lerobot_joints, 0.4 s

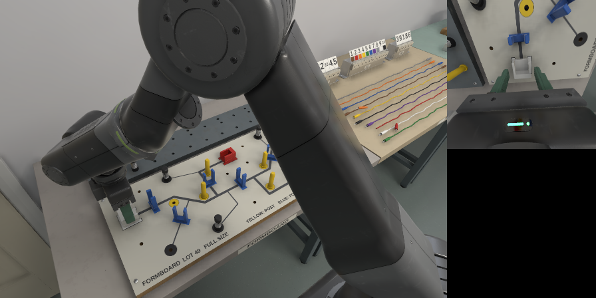R joints -38 48 78 0 54 -52, 533 287 42, 0 0 -100, -100 1 0, 54. Torso joints 434. Base. Camera 100 306 591, 60 -41 -69, -55 -83 2
{"j1.pos": -38.0, "j2.pos": 48.2, "j3.pos": 78.1, "j4.pos": 0.0, "j5.pos": 53.8, "j6.pos": -51.5, "grip.pos": 49, "t1.pos": 433.8, "forward.pos": 0.0, "left.pos": 0.0, "turn_left.pos": 0.0}

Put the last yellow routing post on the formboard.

{"j1.pos": -34.0, "j2.pos": 49.8, "j3.pos": 66.0, "j4.pos": -0.1, "j5.pos": 64.2, "j6.pos": -46.1, "grip.pos": 27, "t1.pos": 433.7, "forward.pos": 0.0, "left.pos": -0.1, "turn_left.pos": 0.0}
